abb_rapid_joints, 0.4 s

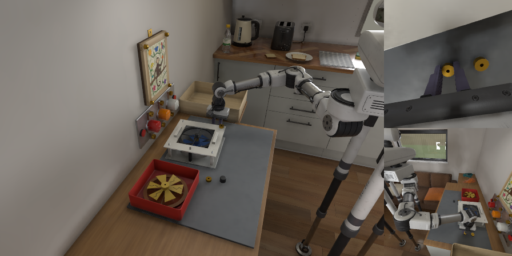R joints 66 95 -100 93 -86 79 116, 753 -190 23, 1 -1 -100, 100 1 1, 22. Torso joints 587. Base. Camera 487 916 798, 29 -77 -57, -94 -34 0
MoveAbsJ [66.0,94.7,-100.5,93.1,-86.3,79.1,116.1], vmax, fine, tool0;
g_MoveTo 22.2;
Set_torso [587.4];
Set_base [0.0,0.0,0.0];

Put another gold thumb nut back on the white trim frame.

MoveAbsJ [66.2,96.5,-98.2,93.2,-84.4,81.3,113.1], vmax, fine, tool0;
g_MoveTo 0.2;
Set_base [-0.1,-0.1,0.0];
